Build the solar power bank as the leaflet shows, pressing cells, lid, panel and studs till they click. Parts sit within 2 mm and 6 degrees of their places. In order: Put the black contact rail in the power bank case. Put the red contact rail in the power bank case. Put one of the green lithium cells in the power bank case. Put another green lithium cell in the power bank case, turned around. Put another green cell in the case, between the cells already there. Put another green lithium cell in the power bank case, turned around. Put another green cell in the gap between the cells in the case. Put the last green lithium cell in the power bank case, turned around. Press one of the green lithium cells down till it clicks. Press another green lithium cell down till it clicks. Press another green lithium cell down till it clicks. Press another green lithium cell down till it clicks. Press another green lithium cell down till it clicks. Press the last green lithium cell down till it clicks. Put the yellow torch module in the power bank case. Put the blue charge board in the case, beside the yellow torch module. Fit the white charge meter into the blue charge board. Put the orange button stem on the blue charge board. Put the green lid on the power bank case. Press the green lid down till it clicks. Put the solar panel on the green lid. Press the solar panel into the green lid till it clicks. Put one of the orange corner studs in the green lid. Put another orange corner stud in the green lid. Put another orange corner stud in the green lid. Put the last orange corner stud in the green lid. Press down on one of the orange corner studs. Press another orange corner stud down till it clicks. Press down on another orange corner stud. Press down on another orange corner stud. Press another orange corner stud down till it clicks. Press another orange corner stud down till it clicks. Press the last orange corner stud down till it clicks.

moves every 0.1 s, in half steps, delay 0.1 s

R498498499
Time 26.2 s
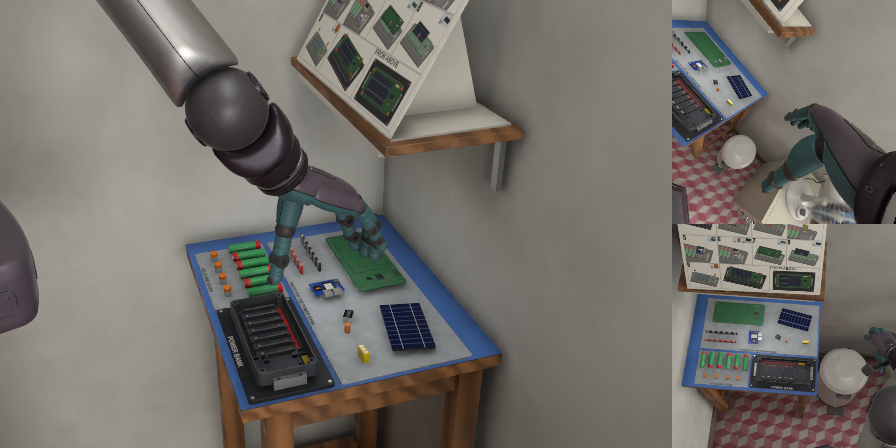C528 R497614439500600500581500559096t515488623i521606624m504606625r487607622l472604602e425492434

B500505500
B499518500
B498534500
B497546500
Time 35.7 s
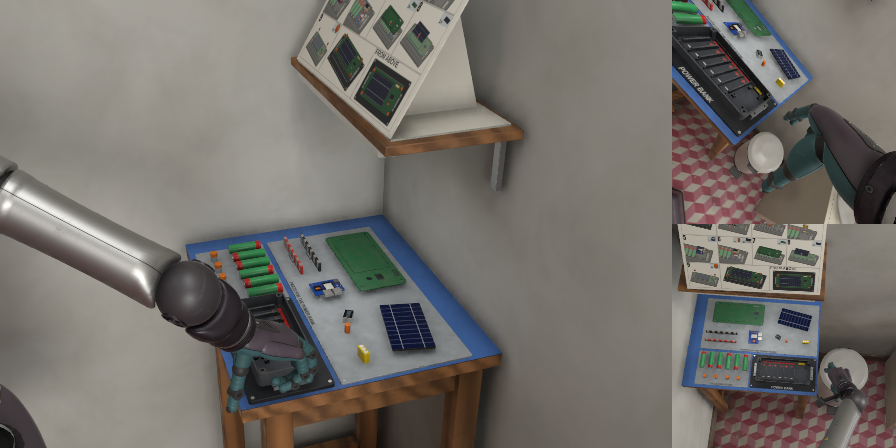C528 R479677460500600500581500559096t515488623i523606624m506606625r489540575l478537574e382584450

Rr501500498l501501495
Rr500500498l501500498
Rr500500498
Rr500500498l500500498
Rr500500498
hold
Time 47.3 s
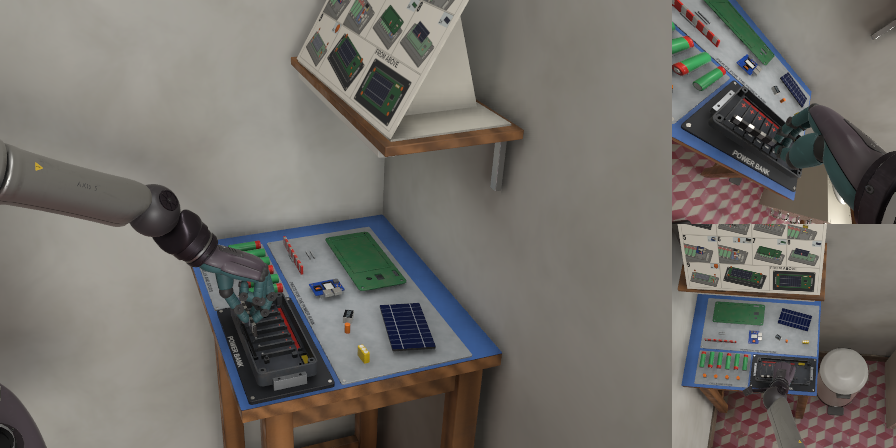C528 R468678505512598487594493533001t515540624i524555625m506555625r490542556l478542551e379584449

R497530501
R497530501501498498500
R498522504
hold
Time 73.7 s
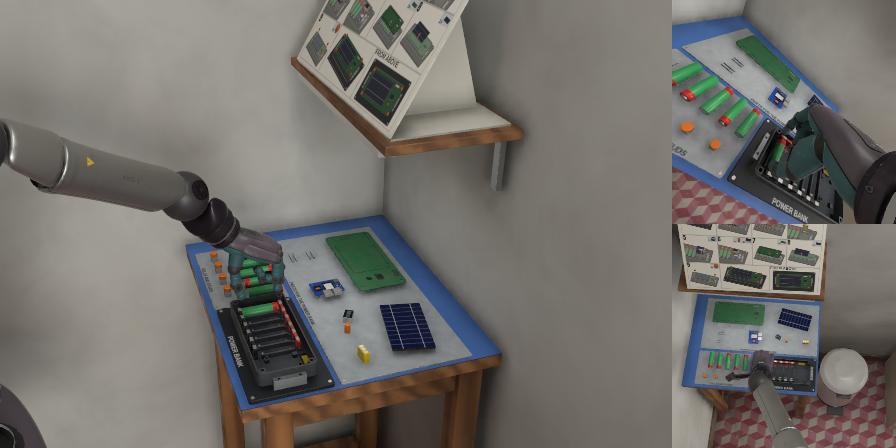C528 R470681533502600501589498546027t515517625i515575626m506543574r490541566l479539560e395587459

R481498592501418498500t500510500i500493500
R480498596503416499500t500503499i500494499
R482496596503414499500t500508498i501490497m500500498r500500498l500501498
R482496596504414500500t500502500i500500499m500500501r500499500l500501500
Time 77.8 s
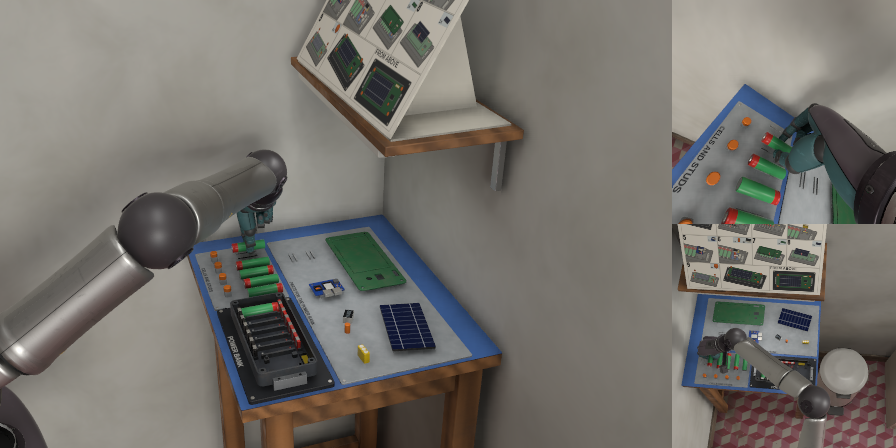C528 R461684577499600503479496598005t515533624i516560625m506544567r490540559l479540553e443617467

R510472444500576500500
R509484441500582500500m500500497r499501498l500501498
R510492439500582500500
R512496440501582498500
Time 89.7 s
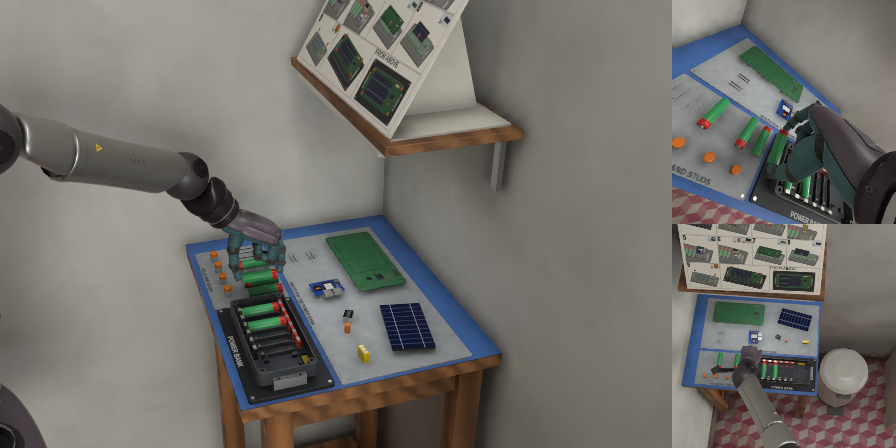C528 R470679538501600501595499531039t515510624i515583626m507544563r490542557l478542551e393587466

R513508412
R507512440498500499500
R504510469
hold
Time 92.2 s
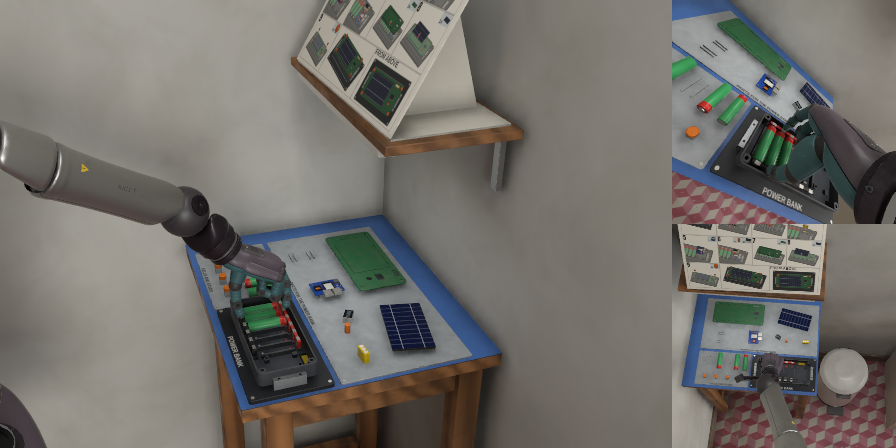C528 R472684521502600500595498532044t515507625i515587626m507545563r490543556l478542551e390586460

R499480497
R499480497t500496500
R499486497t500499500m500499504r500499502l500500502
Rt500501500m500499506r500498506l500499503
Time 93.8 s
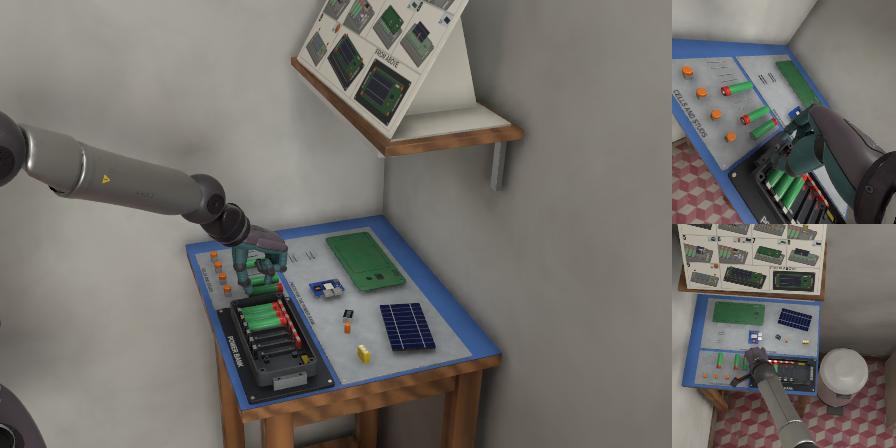C528 R469682540501600500563499578013t515526624i515565625m506543574r490540566l479539560e403588457

R482494590504414500500t500502499i500497499m501500500r500499500l500501500
R482496590504414500500t501507499i501494499m500500499r500500499l500500499
R484496591504414500500t501511497i502491497m500500497r500500497l500500497
R485500589504416502500t501513496i502488496l501500497
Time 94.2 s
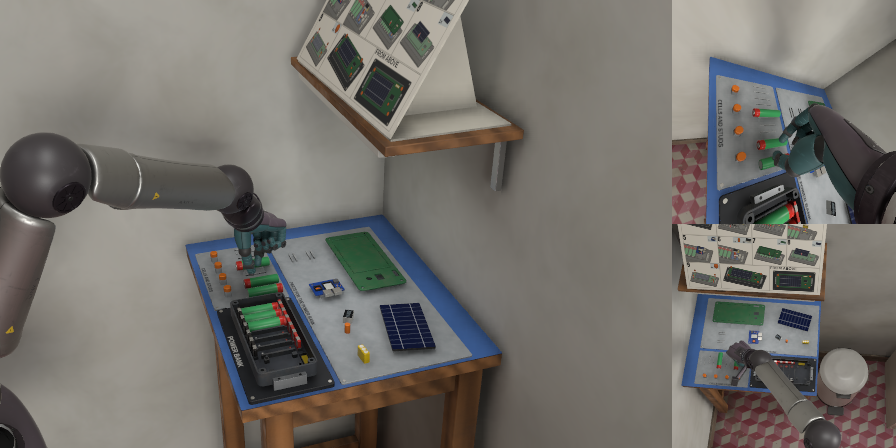C528 R466681555501600502519498598001t516534622i517556623m506543572r490540564l478539558e423597455

R485506587504418502500t499494502i498509502m500500502r500500502l500500502
R484516580502426501500m500500502r500500502l500500502
R488526560502444501500m500500502r500500502l500500502
R491532537502462501500m500500501r500500501l500500501
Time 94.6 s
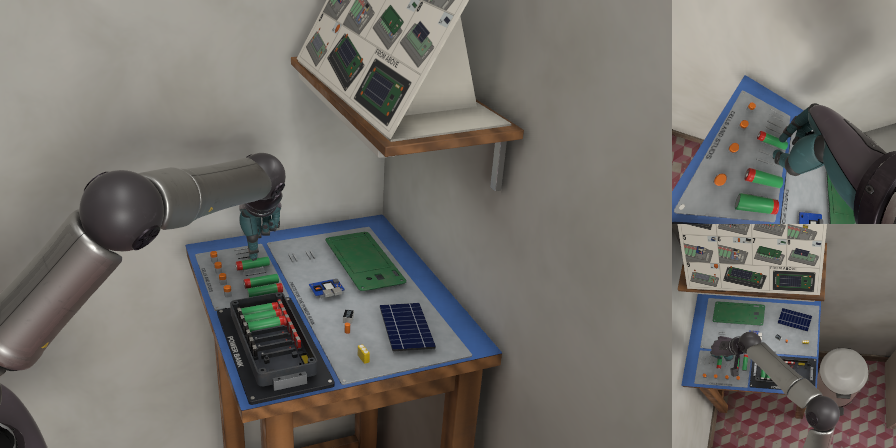C528 R464683568499600503477497597010t515529624i515564625m506543573r490540565l478539559e439612462

R495524517
Rm500500501
hold
hold
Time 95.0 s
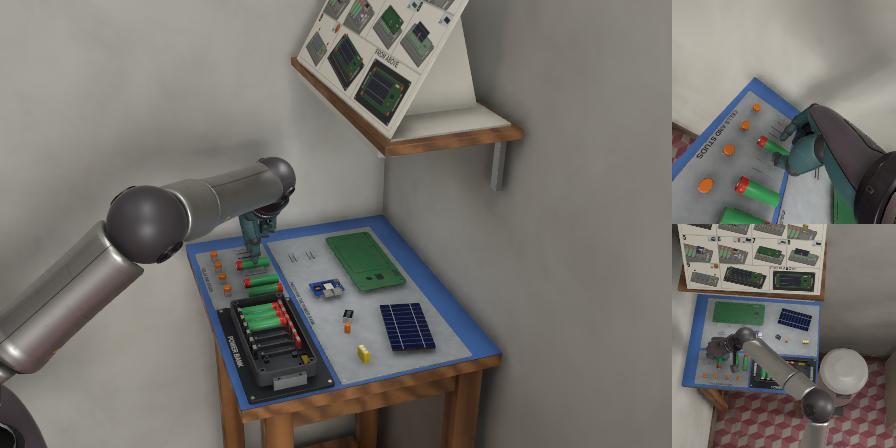C528 R463687571498600504468496595011t515528624i515565625m507543574r490540566l478539559e442616465

hold
R500512500
R500522500
R498530499
R499526497
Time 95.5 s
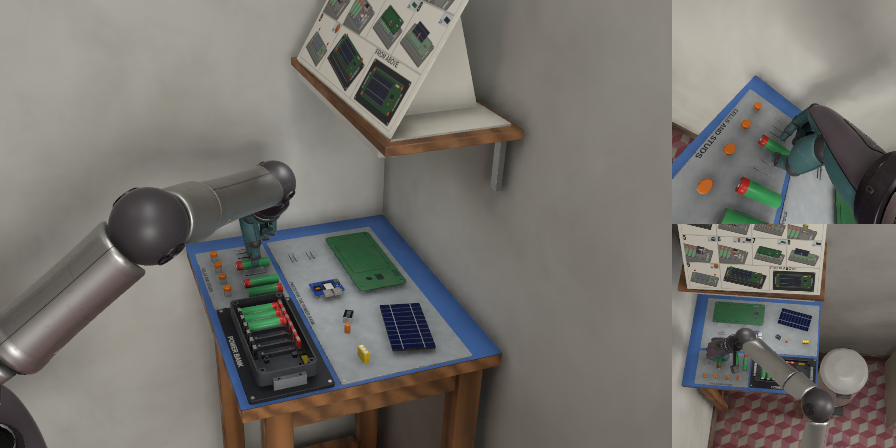C528 R463690571498600504468496595011t515528624i515565625m507543574r490540566l478539559e443617465

R499518497
hold
hold
hold
Rt500505500i500497501
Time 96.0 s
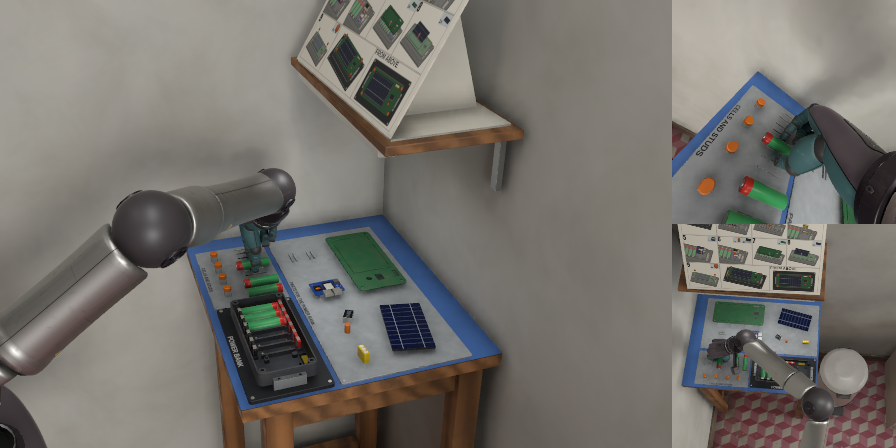C528 R464692571498600504469496595011t515528624i515565625m507543574r490540566l478539559e443618466

hold
Rt500505500i501495500
R498502499t500506500i501495500
Rt500506500i500498500
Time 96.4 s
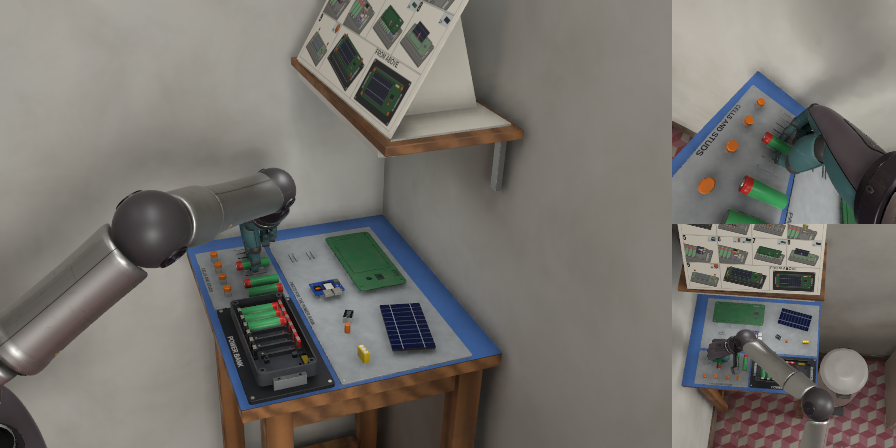C528 R464692571498600503469496595007t515531625i516562626m507543574r490540566l478539559e443618466

Rt500502499i500497499
Rt500506498i501492498m500500499
Rt501510496i502488496m500500497r500500497l501500498
Rt501513496i502486496
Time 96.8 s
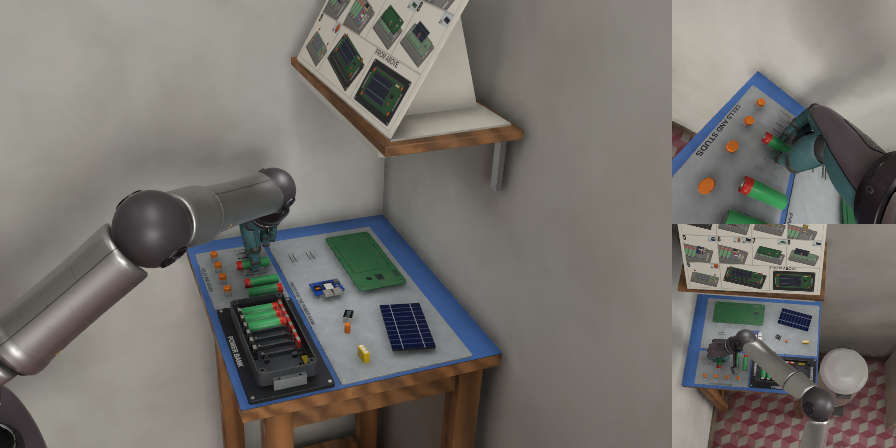C528 R464692571498600503469496595005t515532625i516561626m507544573r490540565l478539559e443618466

Rm500500497r500500497l501501497
R499498497m500500497r500500497
R499496497m500500497l501500498
R500480496500502500500m500500497r500500497l500500498
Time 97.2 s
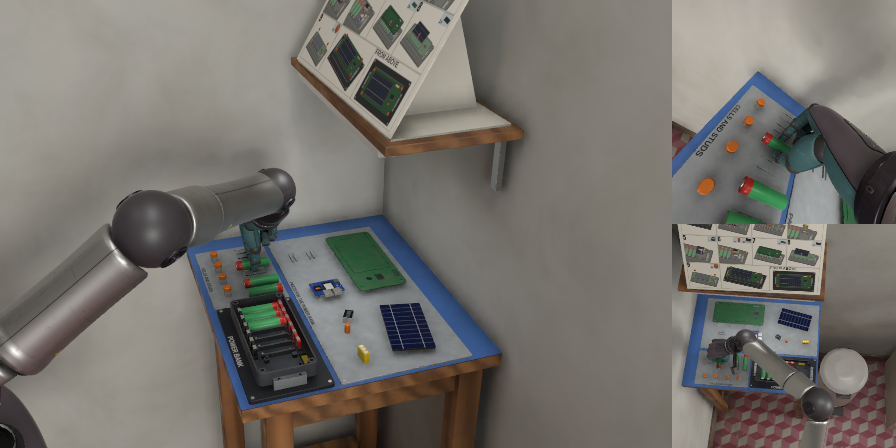C528 R463692571498600503469496595005t515532624i515560626m507544570r490540562l479540556e443618466

R500458494501506498500
R502442484501520498500m500500497r500501497l500500498
R505442467501542498500
R507454453500562500500m500500497r500501498l500501498
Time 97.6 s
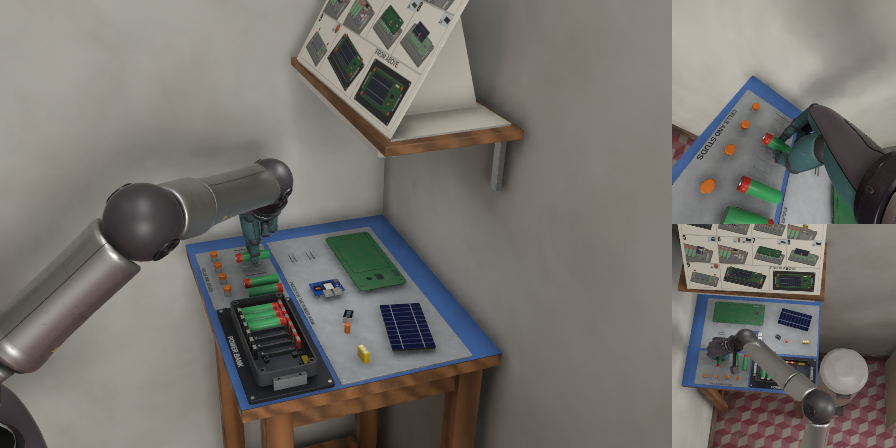C528 R464686570499600504475496597005t515532624i515560626m507544566r490541559l479540554e441615464

R509470443500574500500
R512484440500580500500
R513492438500582500500m500501498r500501499l500501499
R513496438500584500500
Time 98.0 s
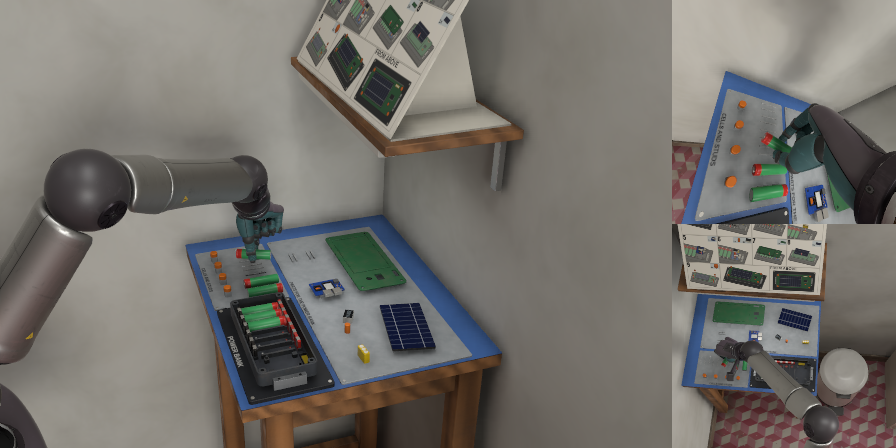C528 R466681561501600503516497599005t515532624i515560626m507544564r490541557l478541552e427601459

R511496437500584500500
R511496437501584498500r499501499
R513494438501582498500
R513494438501582498500
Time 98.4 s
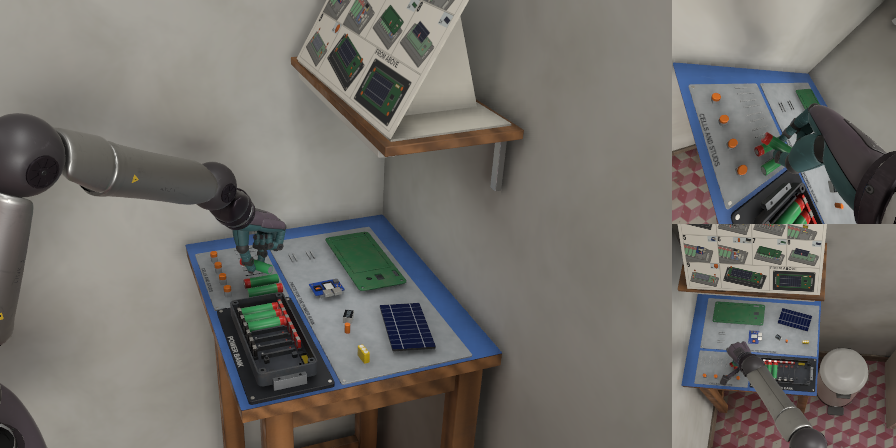C528 R468681551502600502559497581005t515532624i515560626m507545563r490542556l478542551e408591461

R513494438501584498500
R513496438499584497500
R513496438499584497500
R515496439499584497500
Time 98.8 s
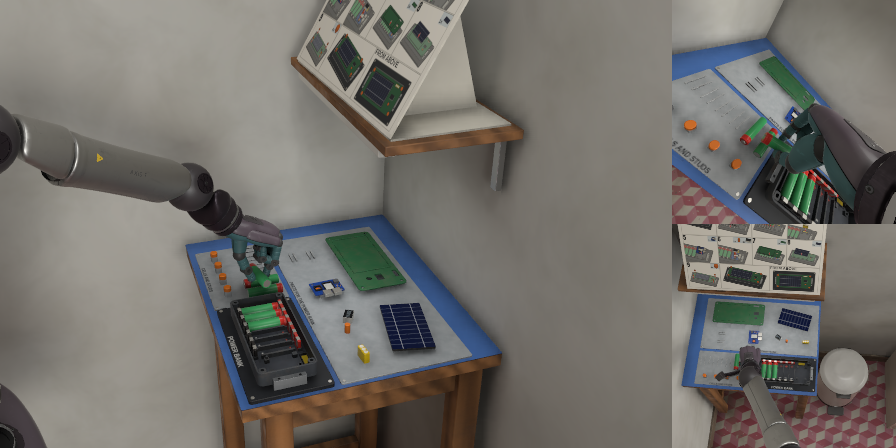C528 R470681540503600502592497540005t515532624i515560626m507545563r490543556l478542551e392587468

R515498439498584499500
R515498439498584499500
R513498438498584499500
R513498438498584499500e507510531
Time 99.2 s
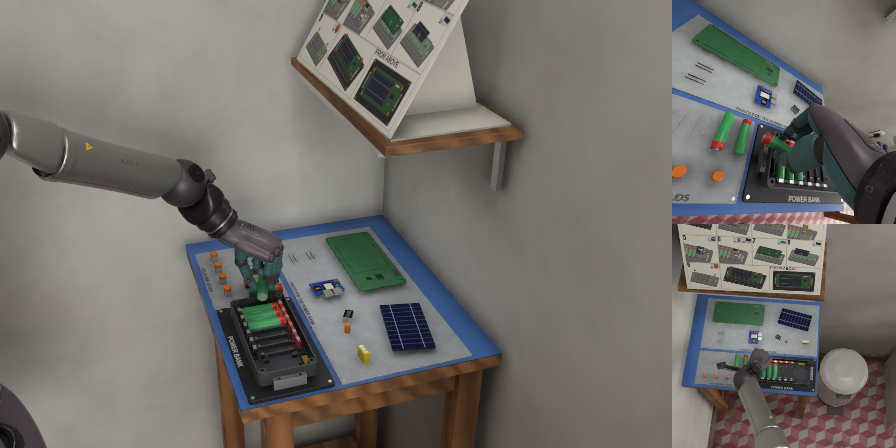C528 R472681530503600500600497493005t515532624i515560626m507545563r490543556l478542551e389588472

R513498438498584499500
R513500438498584499500
R513500438498584499500
R510500439498582499500
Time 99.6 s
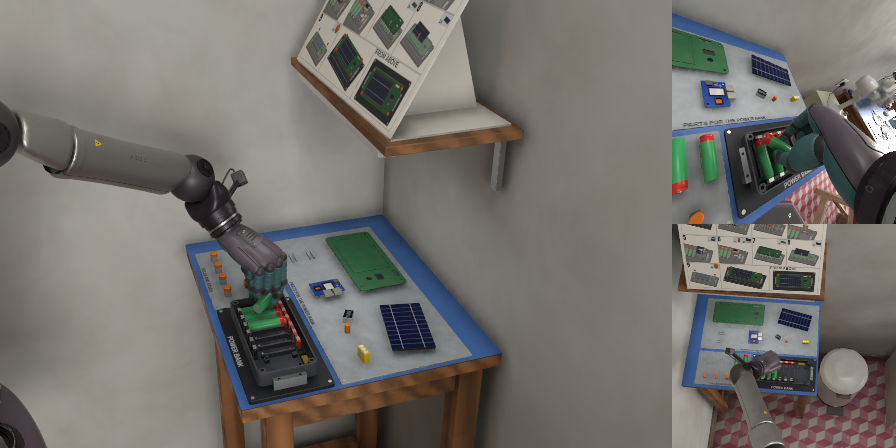C528 R474681520503600498585496448005t515532624i515560626m507545563r490543556l478542551e391590478

R512498440498582499500
R512500440500580500500
R513504443500578500500
R510508450500568500500
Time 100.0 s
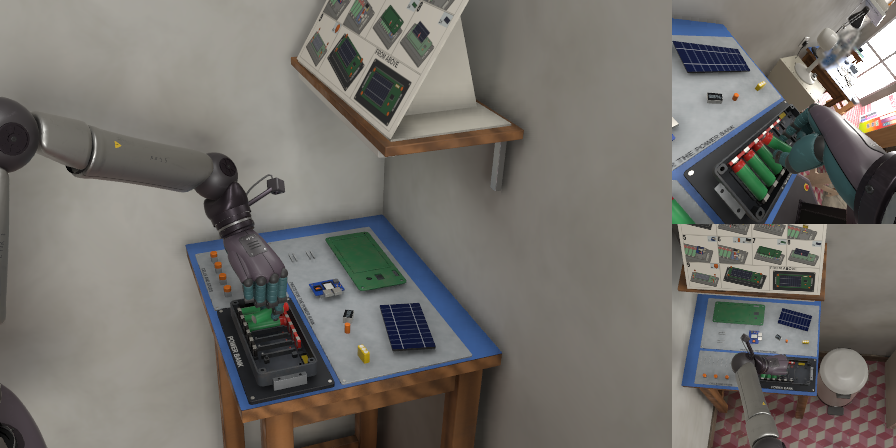C528 R476681512503600497558496419005t515532624i515560626m507545563r490543556l478542551e393593483

R508510460499552502500
R504508474499532502500
hold
R500502494500506500500
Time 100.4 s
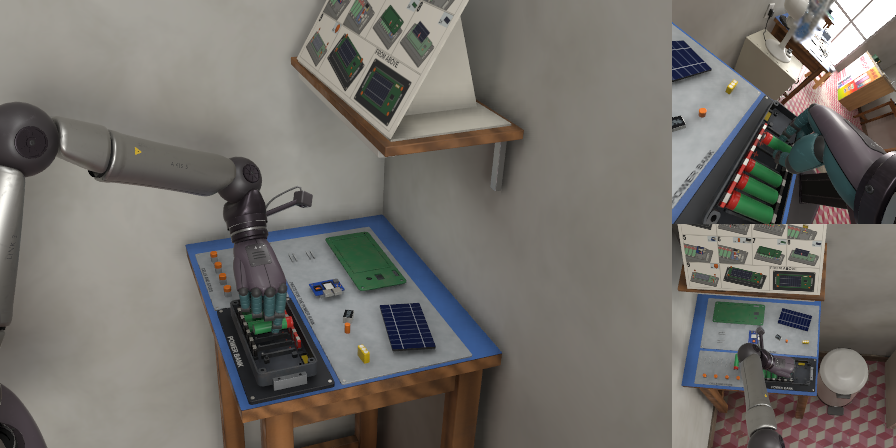C528 R477682506501600496532496405005t515532624i515560626m507545563r490543556l478542551e398596488

hold
hold
hold
R499500497501500498500
R498504495
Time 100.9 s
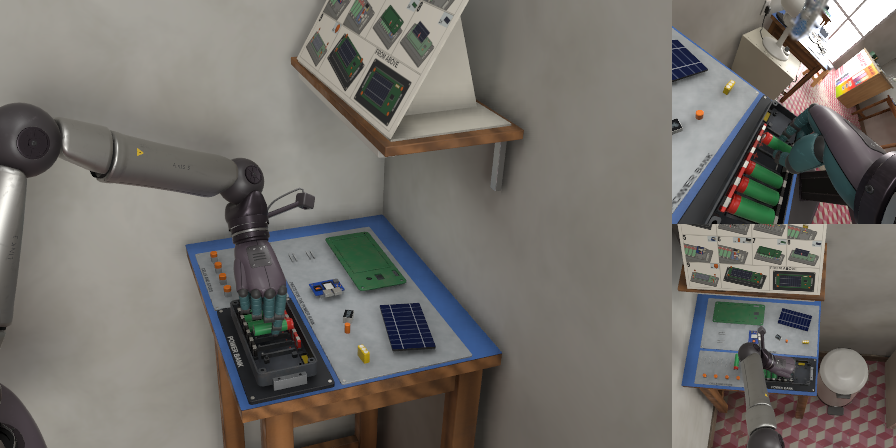C528 R477683506501600496531496405005t515532624i515560626m507545563r490543556l478542551e398597488

R498508495
R499514497
R499516497
R499516497503500499500
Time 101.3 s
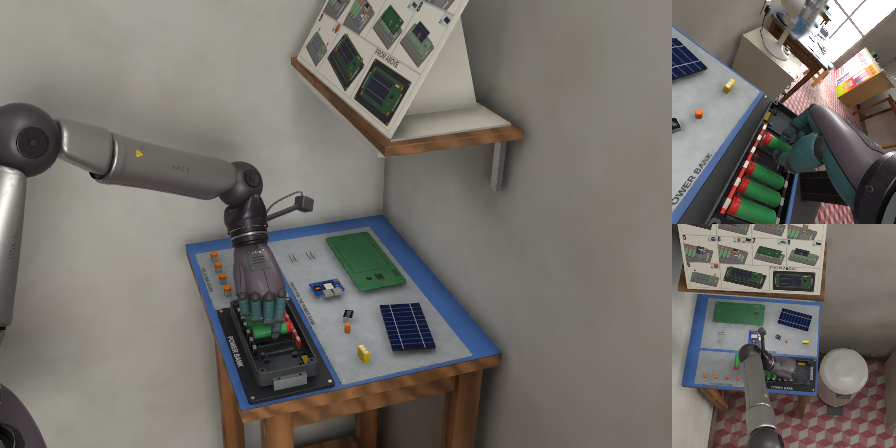C528 R477685505502600496531496405005t515532624i515560626m507545563r490543556l478542551e398597488

R499514497
R499510497
R501506498
hold
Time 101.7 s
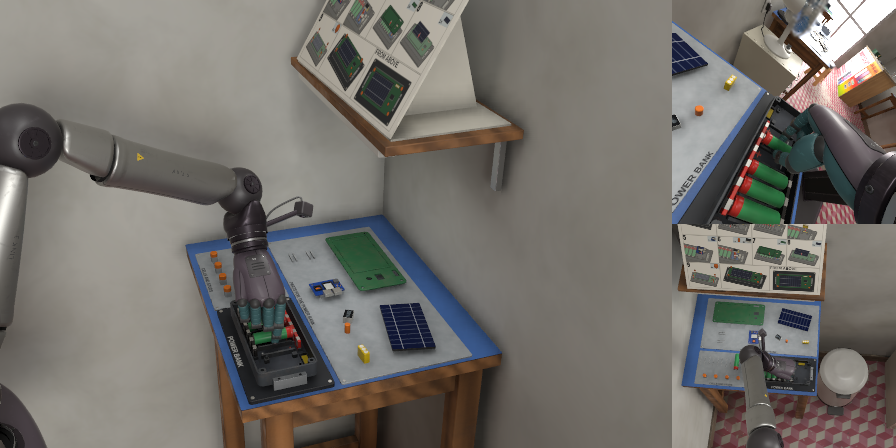C528 R477687505502600497531496405005t515532624i515560626m507545563r490543556l478542551e398597488

hold
hold
hold
hold
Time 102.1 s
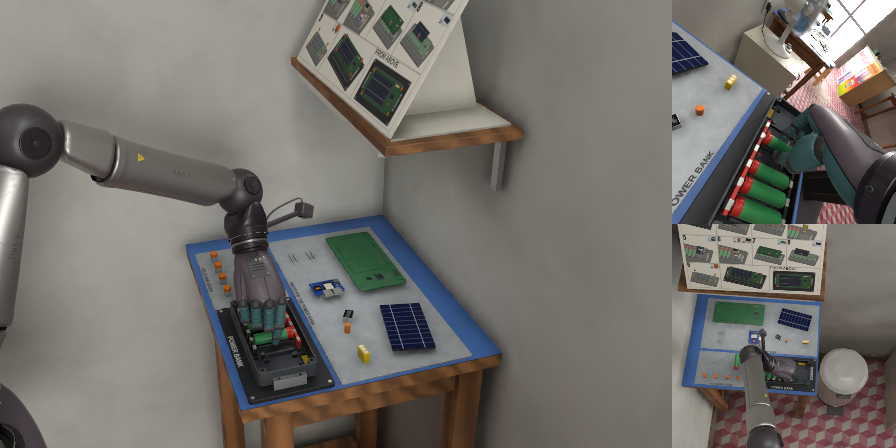C528 R477687505502600497531496405005t515532624i515560626m507545563r490543556l478542551e399597489

hold
hold
Rt501510498i502490497
Rt500504499i500496499
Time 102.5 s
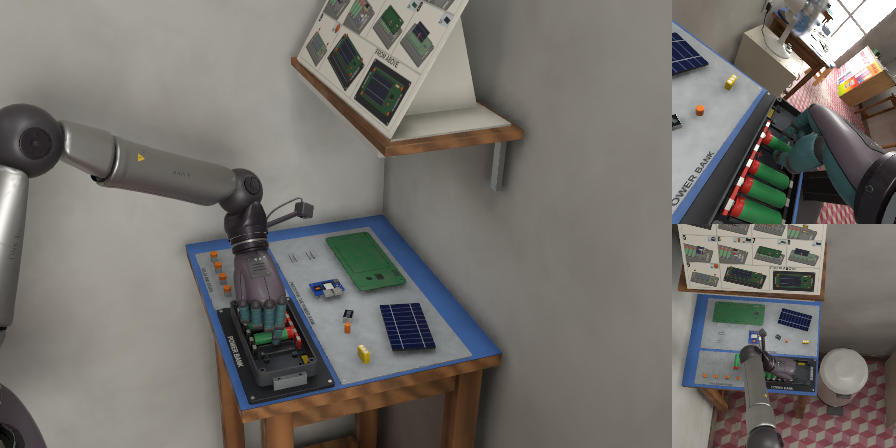C528 R477687505502600497531496405005t515532624i515560626m507545563r490543556l478542551e399597489

Rt500499500i500501500
Rt500497500i499503500
Rt500496500i499505500
Rt500496499i499506499m500500502r500498503l500500502
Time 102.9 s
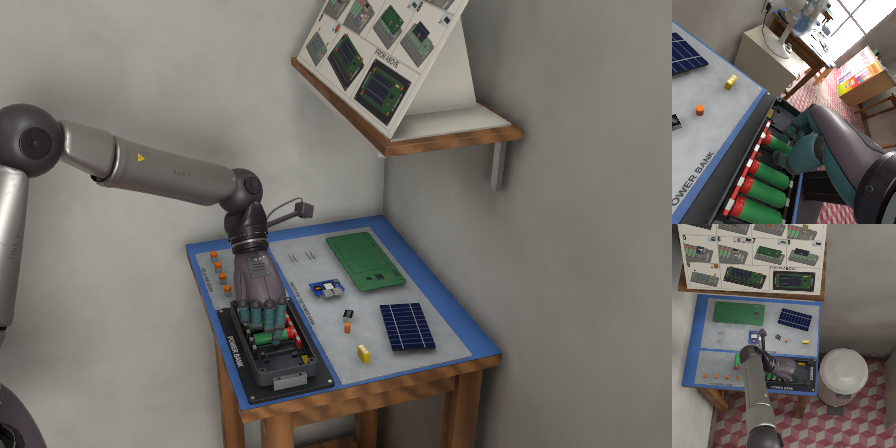C528 R477687505502600497531496405010t515529625i515563626m507545562r490543556l478542551e399597489

Rt500499499i500503499m500499507r500498506l501498505
Rm500499505r500498506l500499503
Rt500501500i500499500m499499507r500500502l501498504
R499496497m499500505r500500502
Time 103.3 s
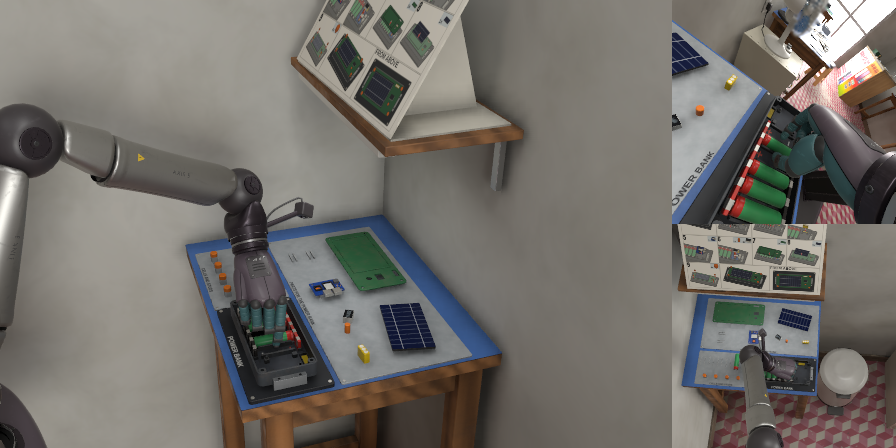C528 R477687505502600497531496405013t515527624i515566625m507544568r490540562l478540555e399597489

R499490497m500500505r500500502l501499503
R499480497
R499470497m500500502r500500502l500500502
R499470497r500500502
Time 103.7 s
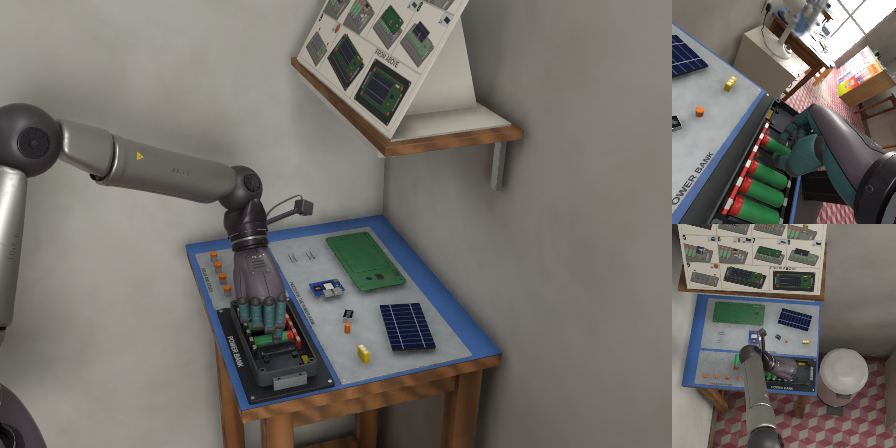C528 R477685505502600497531497405012t515528624i515566625m507543574r490540564l479539558e398597488

R499474497
hold
R501490498
hold
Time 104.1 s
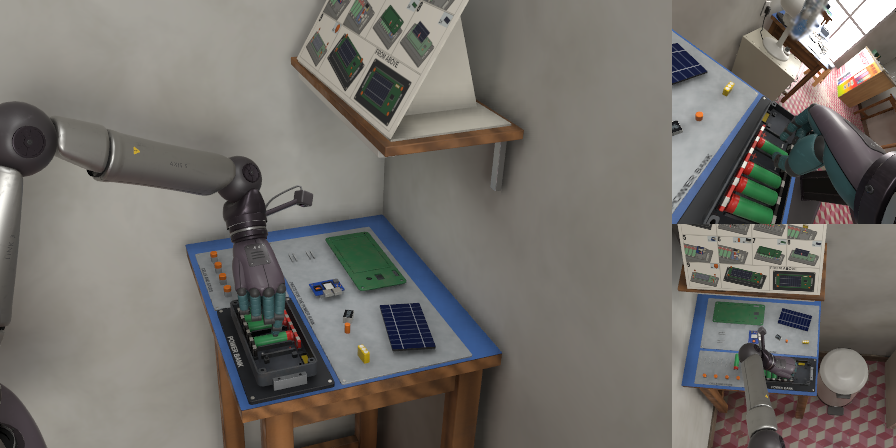C528 R477681505502600497531496405012t515528624i515566625m506543574r490540566l478539560e397596487

hold
R499498497
hold
R499498502500496500500t500489500i500511500
R497500512500484500500t500477500i500523500
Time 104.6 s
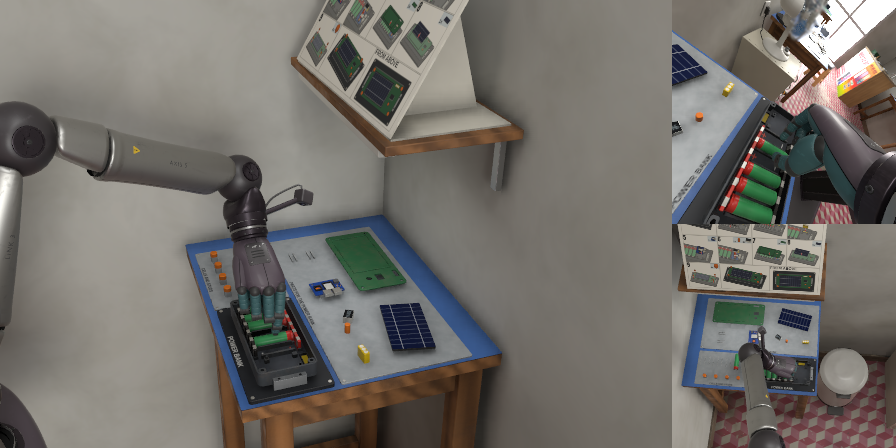C528 R477681505502600497531496405012t515527624i515566625m506543574r490540566l478539560e397596487

R494500530500466500500t500477500i500523500
R491500548500446500500
R489498563500430500500
R488498571502420501500
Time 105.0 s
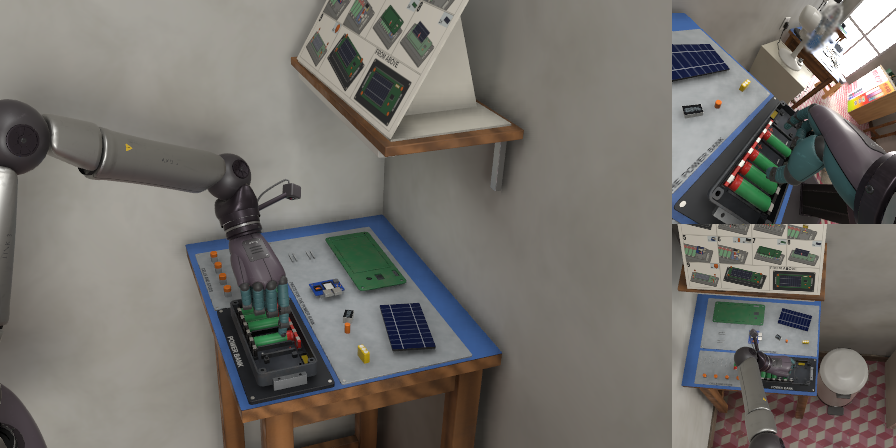C528 R477681511503600497550496413049t515504624i515591626m506543574r490540566l478539560e396595486

R487498573501416503500
R486498574501416503500
R486498574500416500500
R486498574500416500500
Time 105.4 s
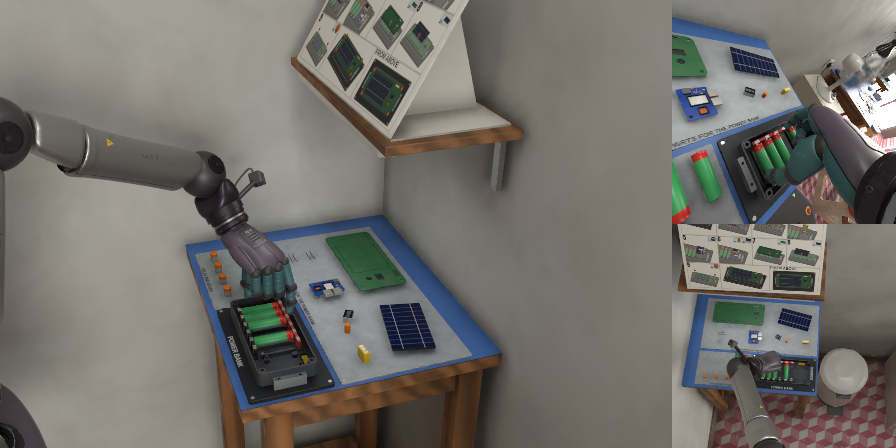C528 R475681523502600499584497446050t515502624i515591626m506543574r490540566l478539560e392592481

R486498574500416500500
R487500573502416501500
R490504572502418501500
R489512569502420501500
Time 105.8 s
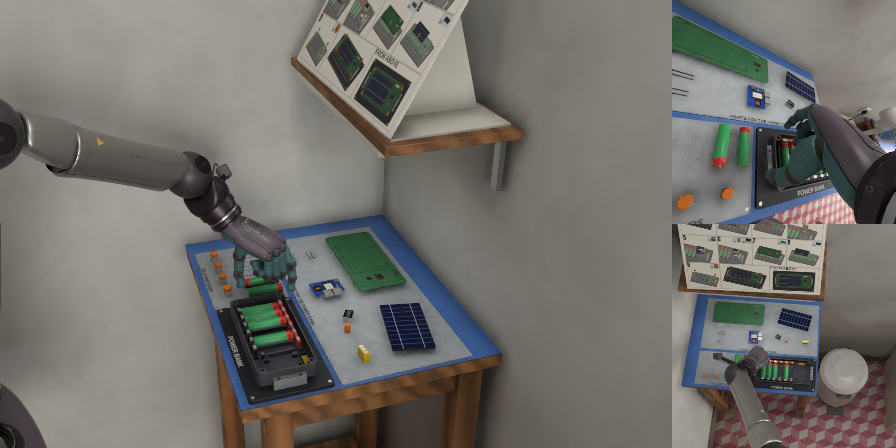C528 R473681536502600500600498491050t515502624i515591626m506543574r490540566l478539560e391590477

R490518561500432500500
R493526543500450500500
R496526526502470501500
hold
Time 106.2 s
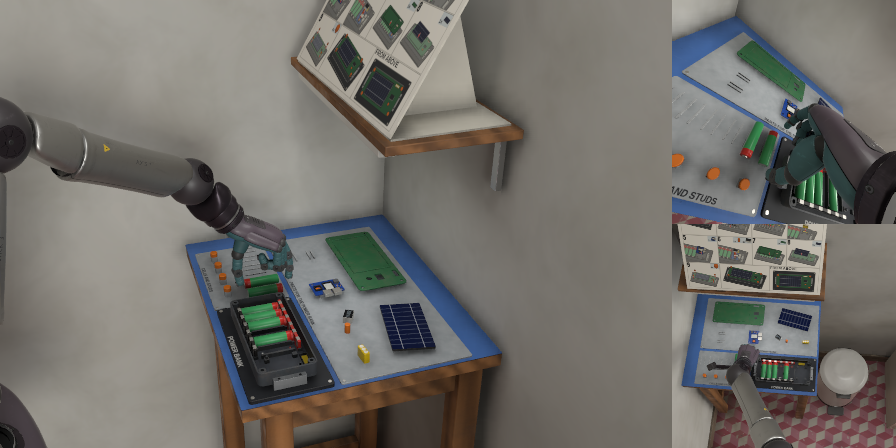C528 R471685546502600500596499529050t515502624i515591626m506543574r490540566l478539560e395591476

R499508502
hold
hold
R499500497500500500500
hold
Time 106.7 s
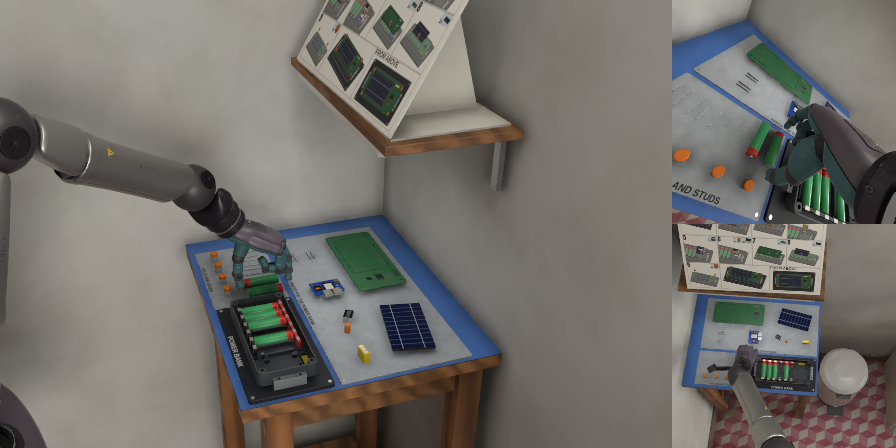C528 R471687547501600501595499531050t515502624i515591626m506543574r490540566l478539560e395591477

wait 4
R501506498
R501514498
R501518498
R499518497
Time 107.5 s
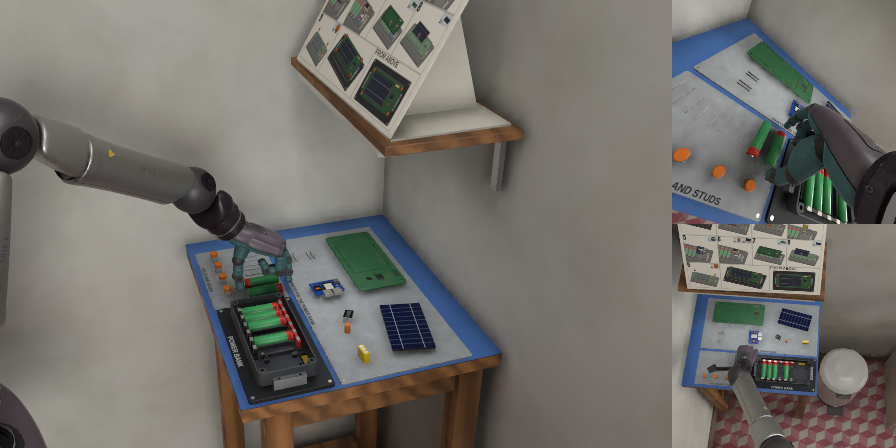C528 R471689547501600501595499531050t515502624i515591626m506543574r490540566l478539560e396591478

R500512496
hold
hold
hold
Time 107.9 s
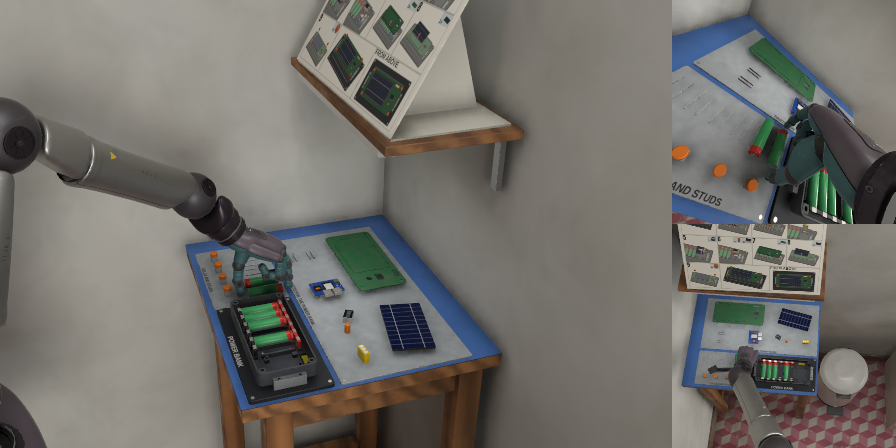C528 R471690547501600500595499531050t515502624i515591626m506543574r490540566l478539560e396592478

Rt500506500i500496500
hold
Rt500506500i500496500
Rt500505500i500496500
Rt500505500i500496500
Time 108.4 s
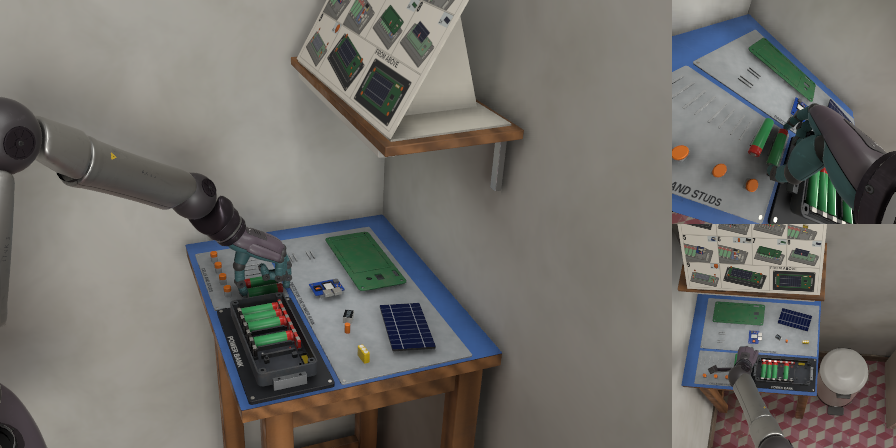C528 R471690547501600500595499531041t515509624i515587625m506543574r490540566l478539560e396592478

Rt500501500i500499500
Rt501507500i501493500m500500499r500500499l501500499
Rt501514499i501486499m500500497r500500497l501500497
Rt501518499i501482499
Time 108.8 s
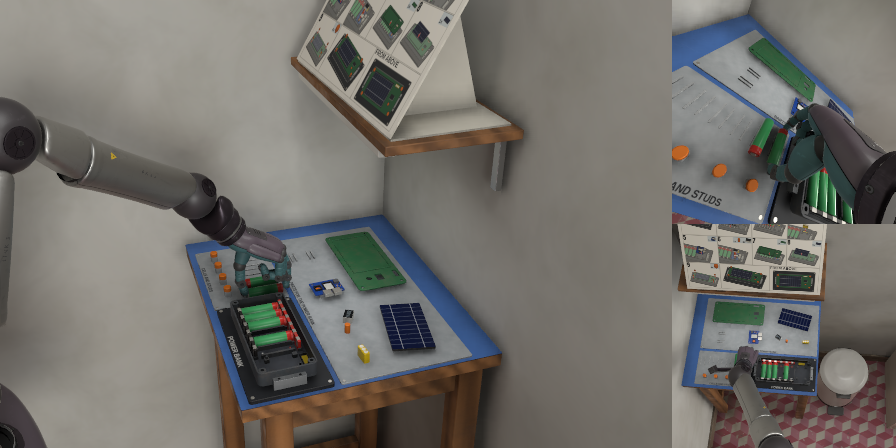C528 R471690547501600500595499531039t515510624i515585625m506543573r490540564l479539558e396592478

R499496497m500500497r500500497l501500497
R499488497t501519498i502482499m500500497r500500497
R500466496m500500497l501500498
R502444486m500500497r500501497l500500498
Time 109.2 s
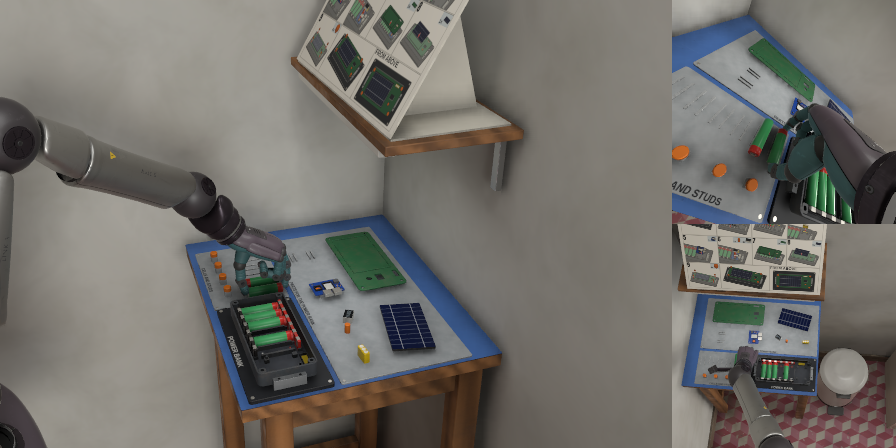C528 R471689547501600500595499531038t515511624i516585626m506544569r490540561l479539555e395591478

R507438453i501481498m500500497l500500498
R511444416
R514464382m500500497r500501498l500501498
R516480368
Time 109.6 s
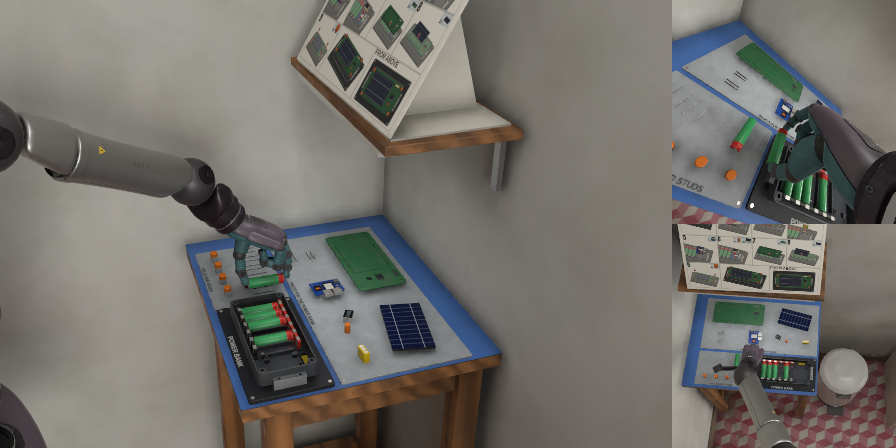C528 R472680539501600501595498531038t515511624i516585626m506544566r490541559l479539553e393588471

R515494365
R514502372m500501498r500501499l500501499
R512508399
R508512430
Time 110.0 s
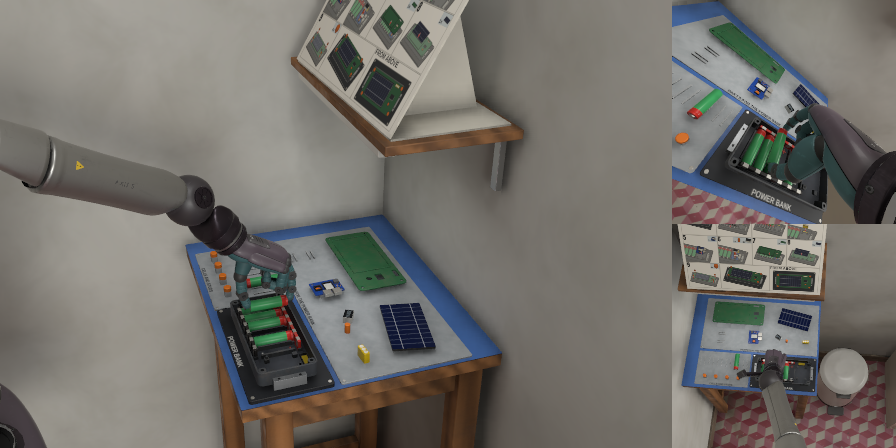C528 R475679517501600501595498531038t515511624i515585626m506544563r490542557l478541552e388585459

R505510461
hold
hold
R499498497
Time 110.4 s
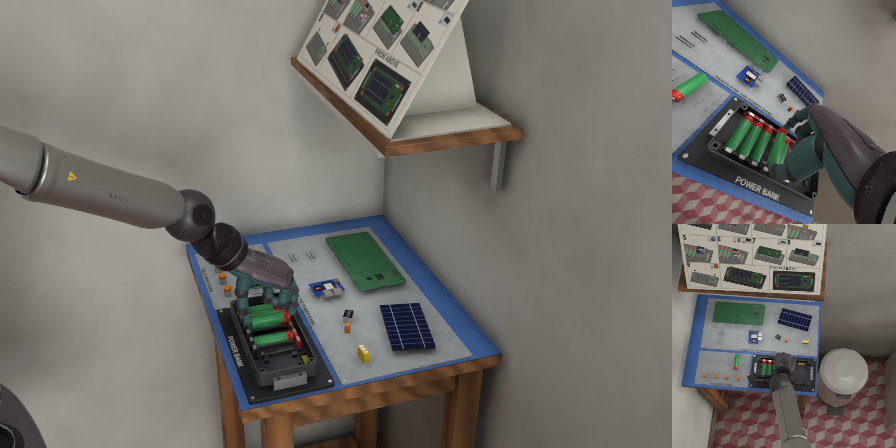C528 R476681511501600501595499531038t515511624i515585626m506545563r490542557l478541551e387585456

hold
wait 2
R497502497501502498500
R497506497501504498500
R497510497
